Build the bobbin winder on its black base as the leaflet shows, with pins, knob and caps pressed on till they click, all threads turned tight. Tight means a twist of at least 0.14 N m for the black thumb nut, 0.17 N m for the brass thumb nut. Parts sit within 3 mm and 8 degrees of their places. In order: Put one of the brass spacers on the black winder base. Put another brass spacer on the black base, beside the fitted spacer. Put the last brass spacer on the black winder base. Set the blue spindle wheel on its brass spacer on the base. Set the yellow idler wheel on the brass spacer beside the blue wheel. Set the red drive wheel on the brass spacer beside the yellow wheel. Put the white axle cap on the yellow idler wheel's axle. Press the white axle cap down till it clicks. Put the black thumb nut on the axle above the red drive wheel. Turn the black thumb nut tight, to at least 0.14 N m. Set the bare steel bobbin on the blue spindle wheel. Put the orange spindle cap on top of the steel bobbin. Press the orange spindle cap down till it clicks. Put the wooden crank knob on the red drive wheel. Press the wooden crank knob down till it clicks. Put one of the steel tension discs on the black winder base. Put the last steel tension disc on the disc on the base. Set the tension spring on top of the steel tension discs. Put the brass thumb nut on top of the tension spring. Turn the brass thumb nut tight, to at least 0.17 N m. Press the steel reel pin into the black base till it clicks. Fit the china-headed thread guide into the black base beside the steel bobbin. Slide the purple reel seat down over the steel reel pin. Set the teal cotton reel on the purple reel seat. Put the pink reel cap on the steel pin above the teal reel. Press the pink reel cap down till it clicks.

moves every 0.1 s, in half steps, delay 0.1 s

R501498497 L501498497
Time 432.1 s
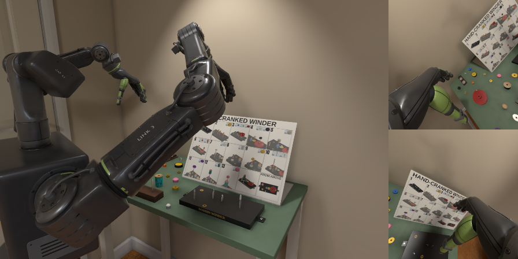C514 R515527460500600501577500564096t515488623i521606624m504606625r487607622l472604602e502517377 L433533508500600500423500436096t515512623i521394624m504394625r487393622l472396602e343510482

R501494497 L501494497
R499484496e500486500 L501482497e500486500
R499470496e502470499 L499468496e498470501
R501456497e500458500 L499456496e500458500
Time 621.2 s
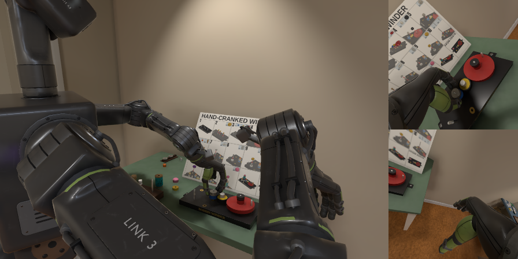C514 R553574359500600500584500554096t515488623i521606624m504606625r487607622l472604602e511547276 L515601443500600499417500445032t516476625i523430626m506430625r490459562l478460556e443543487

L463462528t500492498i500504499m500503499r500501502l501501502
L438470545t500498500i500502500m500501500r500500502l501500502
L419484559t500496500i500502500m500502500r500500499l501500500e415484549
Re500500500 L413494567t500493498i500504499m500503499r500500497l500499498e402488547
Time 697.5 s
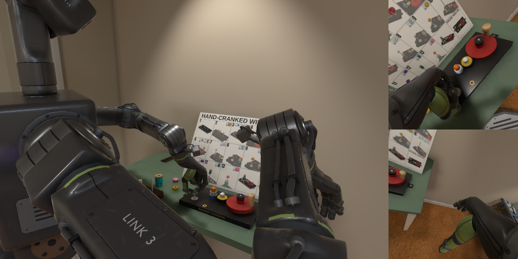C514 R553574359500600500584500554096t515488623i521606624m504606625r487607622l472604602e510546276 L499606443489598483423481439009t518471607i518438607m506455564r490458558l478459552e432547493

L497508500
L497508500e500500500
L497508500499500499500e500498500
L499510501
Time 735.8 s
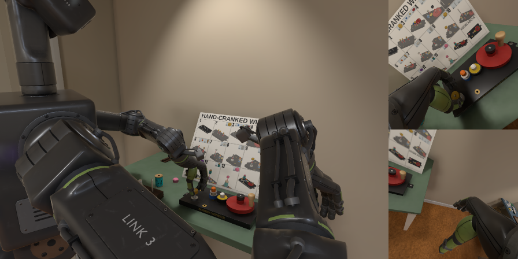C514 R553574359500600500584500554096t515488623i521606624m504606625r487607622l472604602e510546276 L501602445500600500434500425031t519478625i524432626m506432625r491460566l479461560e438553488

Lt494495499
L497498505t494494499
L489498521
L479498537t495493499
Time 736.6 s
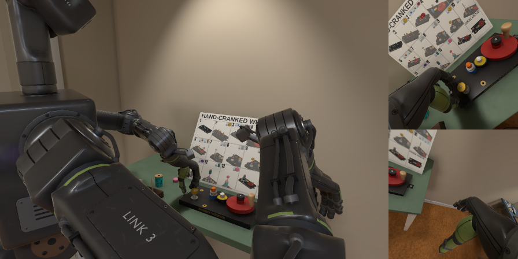C514 R553574360500600500584500554096t515488623i521606624m504606625r487607622l472604602e510546276 L493602446500600500434500425024t511471624i524432626m506432625r491460566l479461560e433553491

L538498455
L539498447
L537498478i500505499
L535500528t500501500i500501500m501508498e498486507
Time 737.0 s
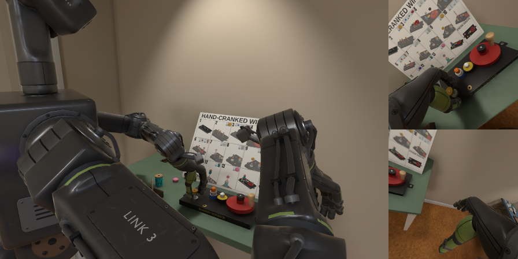C514 R553574359500600500584500554096t515488623i521606624m504606625r487607622l472604602e510545276 L501602437500600500434500425030t515474624i524431626m506426627r491460566l479461560e442555484

L511498549m500503499
L476498540
L463498536m500499500
L465498545
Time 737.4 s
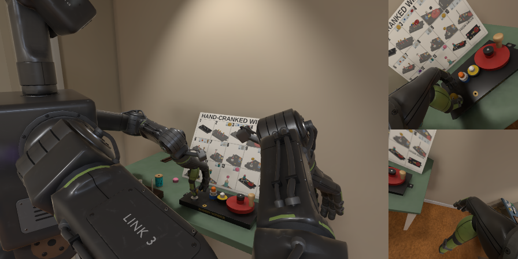C514 R553574359500600500584500554096t515488623i521606624m504606625r487607622l472604602e510546275 L501602444500600500434500425031t520478625i524432626m506432625r491460566l479461560e439553487

L461498522t494494499
L453498480t496492499
L478500458t499498499e524508484
L519498459t501500500e544502474
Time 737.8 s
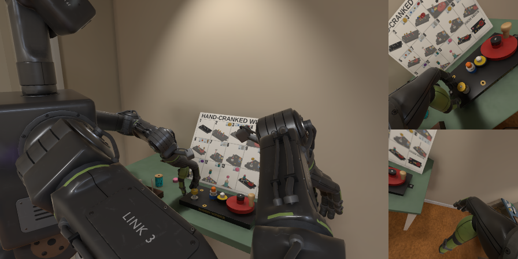C514 R553574360500600500584500554096t515488623i521606624m504606625r487607622l472604602e510546276 L493602445500600500434500425028t514474624i524432626m506431625r491460566l479461560e432554490

L540498454e553502466
L539500447
L538498480i500505498
L535498528i500501499m500508498
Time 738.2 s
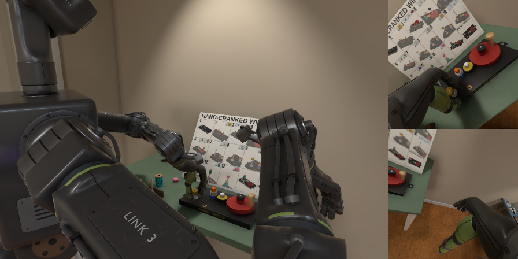C514 R553574359500600500584500554096t515488623i521606624m504606625r487607622l472604602e510546276 L501603437500600500434500425031t515475624i524431626m507426626r491460566l479461560e442555484

L510498547
L476500540m500501500
L463498536
L464498543e454488533
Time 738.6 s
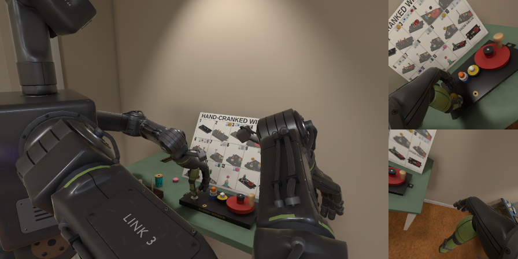C514 R553574359500600500584500554096t515488623i521606624m504606625r487607622l472604602e510546276 L502602445500600500434500425030t520478625i524432625m506432625r491460566l479461560e439554487

L461500522t493495499
L456500483t494492498
L480500459t499498499
L518498457t501500500
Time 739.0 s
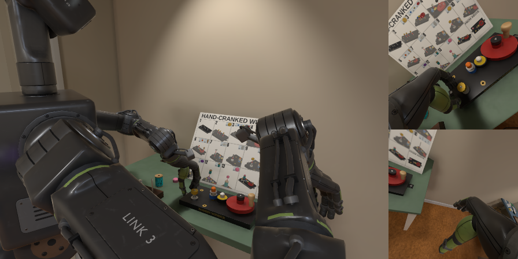C514 R553574360500600500584500554096t515488623i521606624m504606625r487607622l472604602e510546276 L493603446500600500434500425027t514474624i524432625m506432625r491460566l479461560e433554491

L538498455
L540498446i501504500
L538498477i500505500e532492479
L537498523i500501500m500508498
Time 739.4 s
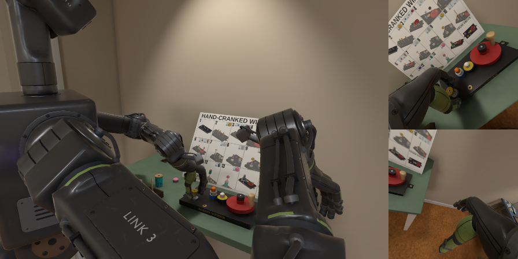C514 R553574360500600500584500554096t515488623i521606624m504606625r487607622l472604602e510546276 L501603437500600500434500425031t515475624i524431625m506426627r491460566l479461560e442556484

L510496547m500503499
L475498541
L464498538m500499500
L464500543t495499500
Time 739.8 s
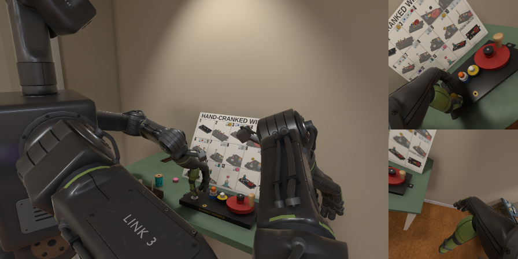C514 R553574359500600500584500554096t515488623i521606624m504606625r487607622l472604602e510546275 L502602444500600500434500425029t523476624i524432625m506432625r491460566l479461560e439553487

L458500522t490495499
L453498483t492491499
L480498459t498497499e524506484
L519498459t501500500e544502474
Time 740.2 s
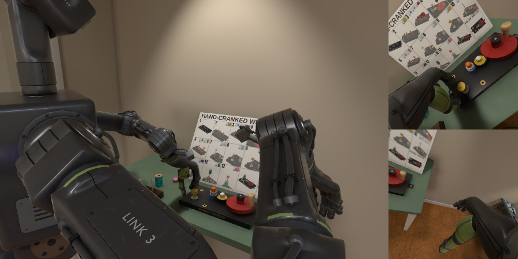C514 R553574360500600500584500554096t515488623i521606624m504606625r487607622l472604602e510546276 L493603445500600500434500425028t513474624i524432625m506431625r491460566l479461560e432554490

L540498454t502501500e553502466
L539500447
L518498478i500505499
L493498528m501508499
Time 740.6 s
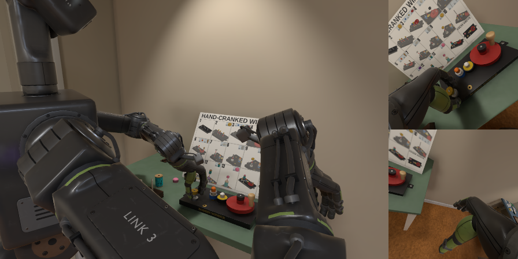C514 R553574359500600500584500554096t515488623i521606624m504606625r487607622l472604602e510546276 L500603437500600500434500425032t515475624i524431625m506425626r491460566l479461560e442555484

L485498543i500501500m500508498
Li500499500
L497498505m500501499
Lm500498500
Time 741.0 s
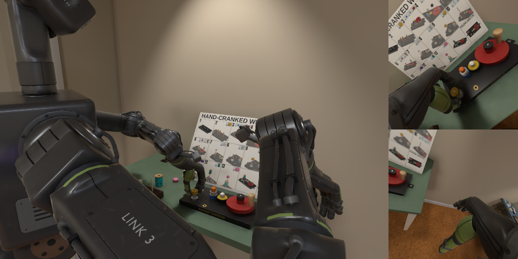C514 R553574359500600500584500554096t515488623i521606624m504606625r487607622l472604602e510546275 L499603443500600500434500425027t515475624i524432625m506434624r491460566l479461560e438554487

Lm500498501
hold
hold
L497498503
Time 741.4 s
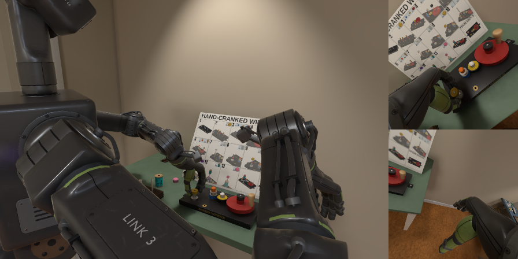C514 R553574359500600500584500554096t515488623i521606624m504606625r487607622l472604602e510546275 L499603443500600500434500425028t515475624i524431625m506432625r491460566l479461560e438554487

hold
hold
Lt500497500i500502500m500504500
Lt500496500i500504500m500505500
Lm500505500
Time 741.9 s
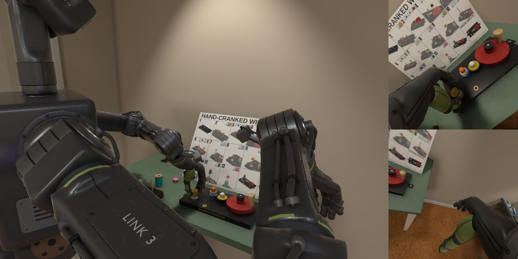C514 R553574359500600500584500554096t515488623i521606624m504606625r487607622l472604602e510546276 L499603443500600500434500425028t515474624i524432625m506432625r491460566l479461560e438554487

Lt500496500i500504500m500505500
Lt500501500i500504500m500505500
Li500504500m500501500
Li500504500
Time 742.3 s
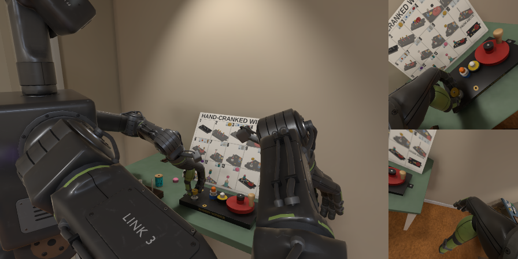C514 R553574359500600500584500554096t515488623i521606624m504606625r487607622l472604602e510546276 L499603443500600500434500425020t515472624i524437625m507438626r491460566l479461560e438554487

Lt501490498i499503499m500506498r499500499l500500499
Lt502478494i498508497m499511495r500500497l500500497
Lt502477493i498509497m499512495
Li499510497m499512495r500500497
L499498501500514500500t503478492i499511496r500500497l501500498
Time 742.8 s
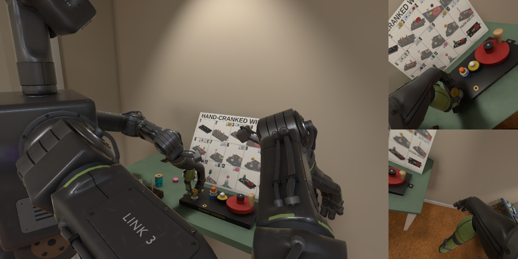C514 R553574359500600500584500554096t515488623i521606624m504606625r487607622l472604602e510546275 L499603443500600500434500425017t514470624i523438625m506439625r490460564l479461558e438554487

L499498501500530500500t504476492i498512496m499513494l501499498
L497498500499540499500t504476491r500500497l501499498
L499498499499542499500t503475491r500500497l500500498e467480524
L499498499500542500500t501474490i498513495l500500498
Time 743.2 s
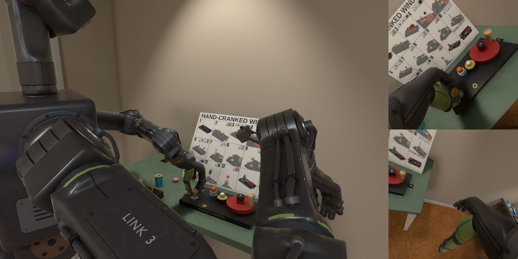C514 R553574359500600500584500554096t515488623i521606624m504606625r487607622l472604602e510546276 L499603443500600500421500438015t516470624i523438625m505441625r491460561l479460555e433553490

L499498499500542500500t500472489i498515494m501512494r500499497l500500498
L499498499499542499500t499471488i498516494l500500498
L499498499499542499500l500499498
L497498497499544499500r499499499
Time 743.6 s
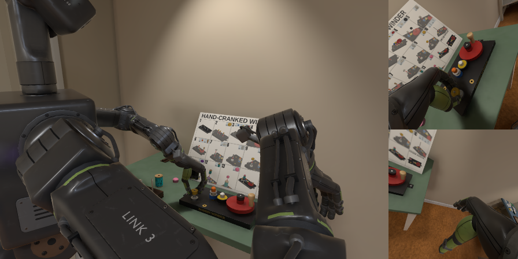C514 R553574359500600500584500554096t515488623i521606624m504606625r487607622l472604602e510545275 L499603444500600500406500465015t518469624i523438625m506441625r491460558l479460553e426549495

L499498496500544500500
L499496496500542500500
L498496494499542499500t497471488r500498499l500499499e482476510
L498498494497534500500
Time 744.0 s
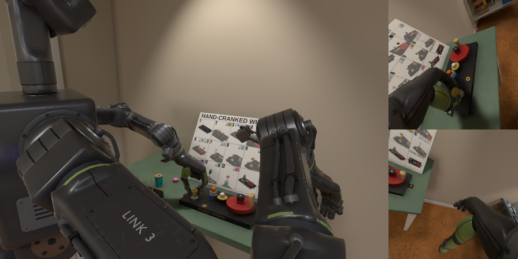C514 R553574359500600500584500554096t515488623i521606624m504606625r487607622l472604602e510545275 L499603444500600501400500496015t518469624i523437625m507442624r490459557l479459551e421546497

L496496496499524501500
L496496496500516500500
L498498494499514499500
L498496494499516499500t495472488m499510495
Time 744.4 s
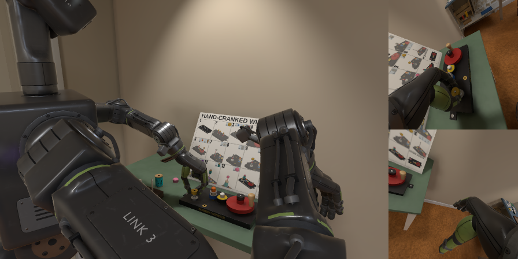C514 R553574359500600500584500554096t515488623i521606624m504606625r487607622l472604602e510546275 L499603444500600501401500515015t518469624i523437625m507442624r490457556l478458551e418543499

L498496494500516500500
L498496494499510501500
hold
L498496494500502500500t494472488
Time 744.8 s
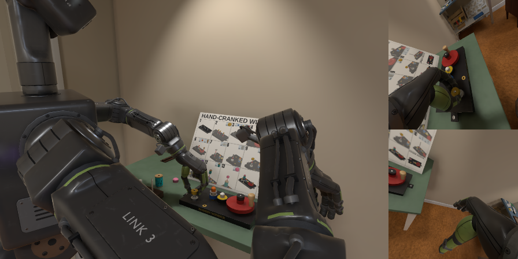C514 R553574359500600500584500554096t515488623i521606624m504606625r487607622l472604602e510546275 L499603444500600500403500524014t518469624i523437625m506442624r490457556l478458551e418542499

hold
hold
L499496496500508500500t493472488m500510496
L499496496500516500500
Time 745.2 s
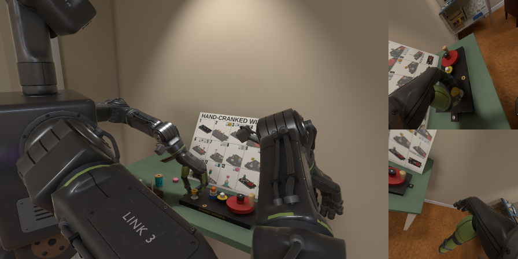C514 R553574359500600500584500554096t515488623i521606624m504606625r487607622l472604602e510546275 L499603444500600500403500524014t518469624i524437625m505442624r490457556l478458551e418542499

L497496497499514501500
hold
L498498494500502500500t492472488
hold
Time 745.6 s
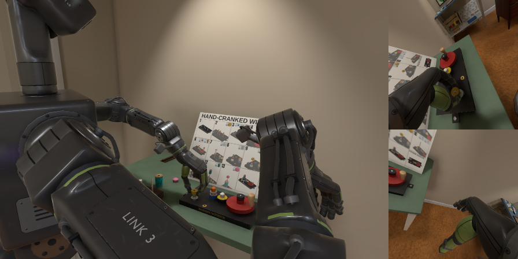C514 R553574359500600500584500554096t515488623i521606624m504606625r487607622l472604602e510546275 L499603444500600500405500531014t517468624i524437625m505443625r490457556l478458551e417541499

hold
L499498499500500500500
hold
Lt492472488
hold
L497498500500500500500
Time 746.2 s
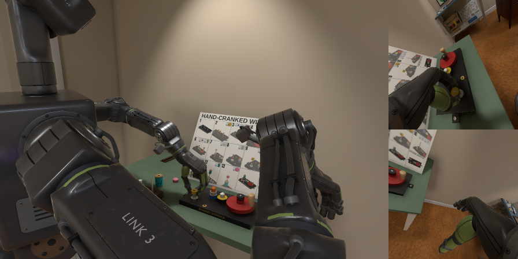C514 R553574359500600500584500554096t515488623i521606624m504606625r487607622l472604602e510546275 L499603444501600500405501531014t516469624i524437625m505442625r490457556l478458551e417542499

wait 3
Lt492473488
Lt495484494i499509497m500506497
Lt500499500i500501500m500501500
Lt500502500i500498500m500498500
Lt500504500i500496500m500496500
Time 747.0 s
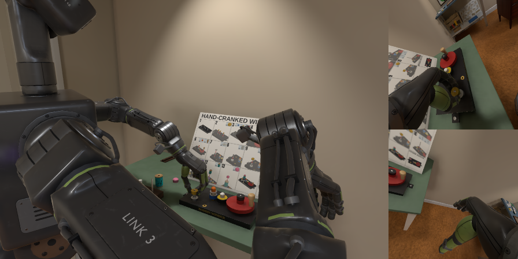C514 R553574359500600500584500554096t515488623i521606624m504606625r487607622l472604602e510546275 L499603444501600501405501530015t516469624i524436625m505442625r490457556l478458551e417542499

Lt499507500i499493500m500488500r500501502l500501501
Lt499507500i499493500m501487500r500502504l500502504
Lt499504500i500497500r500501503l501503504
Lt500501500m501498500r500501506l501502505
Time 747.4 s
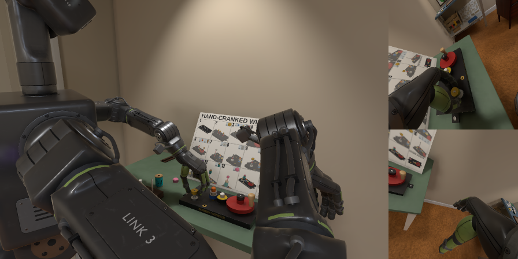C514 R553574359500600500584500554096t515488623i521606624m504606625r487607622l472604602e510546275 L499603444501600500405500531030t515476624i523429626m505432625r490458558l478459552e417542499

Li500502500m501501500r500501505l500500503
Li500501500r500500504l500500503
Lr500500502l500500503
Lr500500502l500500502
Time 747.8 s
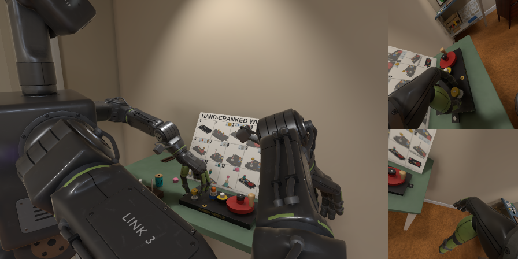C514 R553574359500600500584500554096t515488623i521606624m504606625r487607622l472604602e510546275 L499603444501600500405500531032t515477624i524430626m506429625r490459564l478461557e417542499

Ll501500502
L499488499
L499468499499502501500
L497452497
L499452499
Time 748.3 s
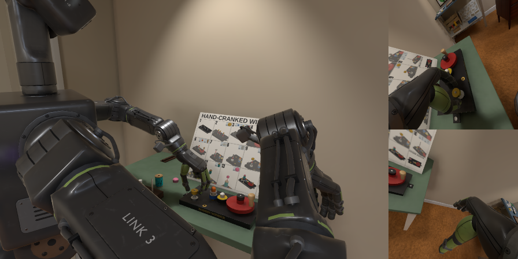C514 R553574359500600500584500554096t515488623i521606624m504606625r487607622l472604602e510546275 L499600443500600500405500532032t515477624i524430626m506430625r490460566l479461560e417540499

L497464500
L497482500
hold
L499498501
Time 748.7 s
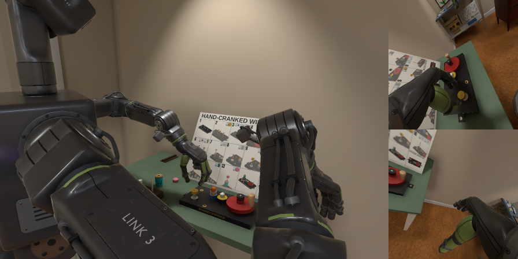C514 R553574359500600500584500554096t515488623i521606624m504606625r487607622l472604602e510546275 L499593443500600500405500532032t515477624i524430626m506430625r490460566l479461560e417537500

hold
Li500499500m500501500
Lt500507502i499491502m499509495
Lt499519502i496478502m499521480
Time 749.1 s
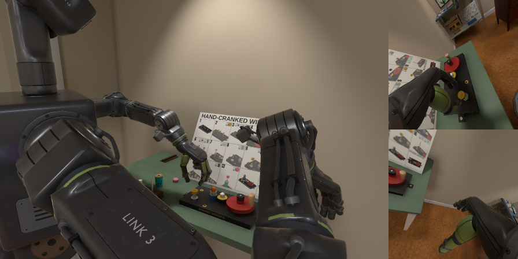C514 R553574359500600500584500554096t515488623i521606624m504606625r487607622l472604602e510546275 L499593443500600500405500532032t515477624i524430626m506430625r490460566l479461560e417537500

Lt500529500i496470499m500526460
Lt500528497i494474496m500518460
Li495486496m501505472
Lm501500487
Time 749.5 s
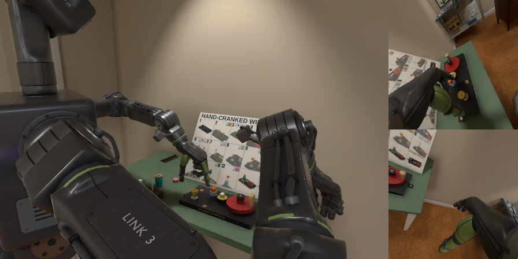C514 R553574359500600500584500554096t515488623i521606624m504606625r487607622l472604602e510546275 L499593443500600500405500532060t515504625i519400626m505457588r490460566l479461560e417537500

hold
Li499499500
Lm500500499
L497498500t500496501i499504501
L483498505500504500500t500485501i499517499
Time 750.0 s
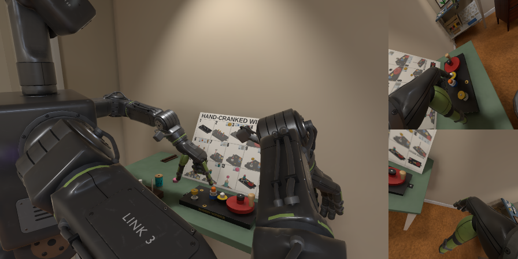C514 R553574359500600500584500554096t515488623i521606624m504606625r487607622l472604602e510546275 L499593443500600500405500532072t515512623i515394624m506457575r490460566l479461560e417537500

L463498509500510500500t500484499i500517498
L450500513500514500500t500487496i500514493
L447500515500516500500t500490490i501513484
L445500517500516500500t501489484i501511486
